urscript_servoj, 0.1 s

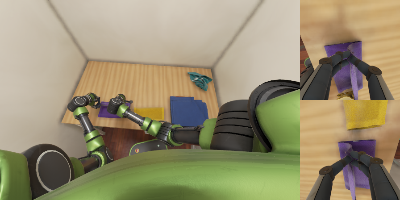R joints -50 13 85 -43 -77 -113, 475 115 919, 13 -3 -99, -96 25 -13, 0, tips 0 -4 145, 12 9 146, -12 9 146. L joints 21 0 101 35 -68 128, 528 318 919, 13 -3 -99, 88 -45 13, 0, tips 0 6 146, 12 -7 147, -12 -9 147. Torso joints 737. Base. Head -12 64. Camera 94 -11 1722, 43 -9 -90, -21 -98 0
servoj([-0.8803, 0.2282, 1.4780, -0.7573, -1.3502, -1.9677]) # right
rq_move(255) # right
set_thumb([0.000, -0.004, 0.145]) # right
set_index([0.012, 0.009, 0.146]) # right
set_middle([-0.012, 0.009, 0.146]) # right
servoj([0.3646, -0.0031, 1.7645, 0.6125, -1.1857, 2.2318]) # left
rq_move(255) # left
set_thumb([0.000, 0.006, 0.146]) # left
set_index([0.012, -0.007, 0.147]) # left
set_middle([-0.012, -0.009, 0.147]) # left
set_torso([0.737])
set_base([0.000, 0.000, 0.0000])
set_head([-0.2111, 1.1161])

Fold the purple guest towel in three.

servoj([-0.9361, 0.1981, 1.4574, -0.7879, -1.3497, -1.8888]) # right
rq_move(254) # right
set_thumb([0.000, 0.025, 0.126]) # right
set_index([0.012, -0.014, 0.134]) # right
set_middle([-0.012, -0.015, 0.135]) # right
servoj([0.4092, -0.0638, 1.7673, 0.6549, -1.1604, 2.1533]) # left
set_thumb([0.000, -0.026, 0.125]) # left
set_index([0.012, 0.018, 0.133]) # left
set_middle([-0.012, 0.015, 0.133]) # left
set_base([0.000, 0.000, -0.0002])
